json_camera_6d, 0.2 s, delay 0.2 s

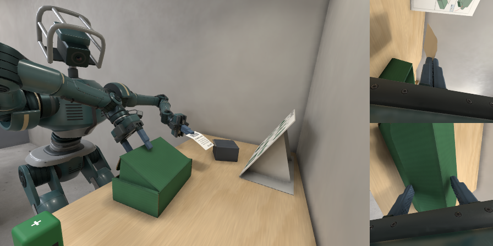R -154 100 599, 55 83 -8, 74 -53 -42, 73. L 28 47 777, 61 37 -70, 16 -92 -35, 0. Base. Camera 360, 6 -97 -22
{"right": {"position": [-0.154, 0.100, 0.599], "rotation": [0.390, -0.178, 0.904, 0.736, -0.530, -0.422], "gripper": 0.073}, "left": {"position": [0.028, 0.047, 0.777], "rotation": [0.777, -0.094, 0.622, 0.164, -0.924, -0.345], "gripper": 0.000}, "base": [0.000, 0.000, 0.000]}

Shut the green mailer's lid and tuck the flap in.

{"right": {"position": [-0.137, 0.106, 0.594], "rotation": [0.390, -0.181, 0.903, 0.884, -0.199, -0.422], "gripper": 0.090}, "left": {"position": [0.028, 0.047, 0.777], "rotation": [0.777, -0.094, 0.622, 0.164, -0.924, -0.345], "gripper": 0.000}, "base": [0.000, 0.000, 0.000]}
